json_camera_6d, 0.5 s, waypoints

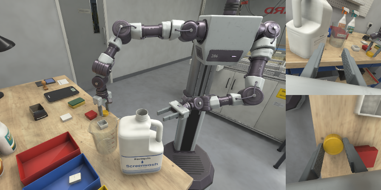R -243 116 883, -3 87 49, -52 41 -75, 46. L 88 107 691, -89 26 -38, -46 -44 77, 44. Camera 552, 3 -87 -49
{"right": {"position": [-0.243, 0.116, 0.883], "rotation": [0.857, 0.272, -0.438, -0.515, 0.408, -0.754], "gripper": 0.046}, "left": {"position": [0.088, 0.107, 0.691], "rotation": [-0.029, -0.861, -0.508, -0.458, -0.441, 0.772], "gripper": 0.044}}

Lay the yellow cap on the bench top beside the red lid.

{"right": {"position": [-0.245, 0.117, 0.883], "rotation": [0.857, 0.272, -0.438, -0.515, 0.408, -0.754], "gripper": 0.061}, "left": {"position": [0.087, 0.108, 0.691], "rotation": [-0.029, -0.861, -0.508, -0.457, -0.441, 0.772], "gripper": 0.044}}
